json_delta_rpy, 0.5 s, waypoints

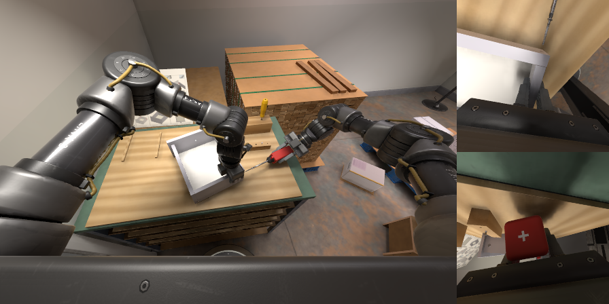R 547 -232 938, -23 74 -64, -86 -46 -22, 42. L 424 -8 957, 1 0 -100, -88 -47 -1, 15. Base. Head 0 52. Camera 126 -1 1514, 61 0 -79, 0 -100 0

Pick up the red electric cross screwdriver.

{"right": {"position": {"x": 4.0, "y": 2.0, "z": 2.0}, "rotation": {"roll": 11.5, "pitch": -20.4, "yaw": -2.5}, "grip": 0.29}, "left": {"position": {"x": 0.5, "y": 0.2, "z": 0.1}, "rotation": {"roll": -0.1, "pitch": 0.3, "yaw": -0.5}, "grip": 0.00}}
